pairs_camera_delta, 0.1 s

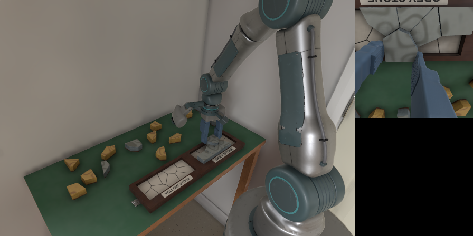R 112 85 959, -5 83 56, -90 20 -38, 49. Base. Camera 643, 5 -83 -55

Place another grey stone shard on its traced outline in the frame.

position x=+0 y=+6 z=+4 rotation rx=+0.0 ry=+0.0 rz=-0.1 grip=-8 | base forward=+0 left=+0 turn_left=+0.0
